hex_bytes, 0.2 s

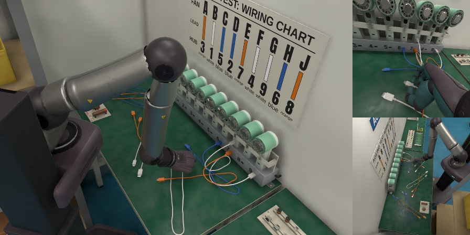R 33 875 745, -4 90 42, 100 0 10, 2, tips 18 34 106, 18 57 108, 7 44 64, -10 41 57, -21 41 51. Base. Camera 901, 1 66 75, 100 -1 0

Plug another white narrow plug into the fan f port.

8A289479B6F1820A37FF580080080080080080080080A7EA7FF80B7F3800800800800800800
